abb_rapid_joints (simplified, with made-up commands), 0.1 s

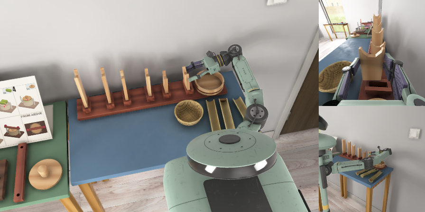R joints 55 97 -87 55 -12 95 -82, 803 -62 155, -7 96 -29, 100 6 -3, 61. Torso joints 618. Base. Camera -281 249 1341, 61 -8 -79, -19 -98 -5
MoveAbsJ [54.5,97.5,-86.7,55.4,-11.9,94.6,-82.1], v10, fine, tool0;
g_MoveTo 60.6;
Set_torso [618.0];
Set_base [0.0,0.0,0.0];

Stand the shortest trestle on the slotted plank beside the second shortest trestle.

MoveAbsJ [53.8,96.4,-88.3,51.3,-8.7,94.5,-85.0], v200, fine, tool0;
g_MoveTo 51.0;
Set_base [-0.1,0.0,0.0];
